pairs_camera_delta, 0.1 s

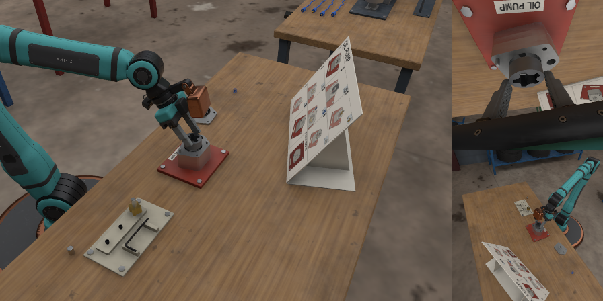R -97 -41 1124, 49 75 45, 30 -63 72, 51. Camera 815, 1 -75 -66

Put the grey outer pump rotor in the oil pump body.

position x=+0 y=+1 z=+1 rotation rx=-0.1 ry=+0.0 rz=+0.0 grip=-10
